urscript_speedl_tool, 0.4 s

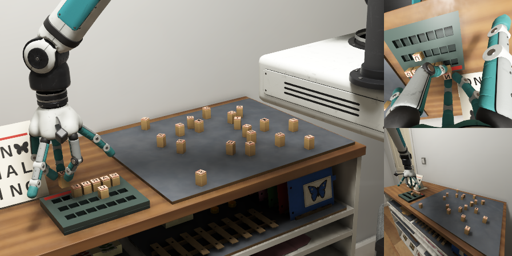R -289 516 1103, 0 100 0, -82 0 57, 17, tips 0 -15 147, 109 -35 133, 10 13 147, -9 14 148, -109 -36 132. Base. Camera 1444, -2 36 93, 100 4 0

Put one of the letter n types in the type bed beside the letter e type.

speedl(in_tool([-0.002, -0.002, 0.025, 0.00, 0.00, 0.07]), a=5)
rq_move(252)
set_thumb([0.000, 0.000, 0.000])
set_index([0.000, 0.000, 0.000])
set_middle([0.000, 0.000, 0.000])
set_ring([0.000, 0.000, 0.000])
set_little([0.000, 0.000, 0.000])
set_base([0.000, 0.000, 0.000])
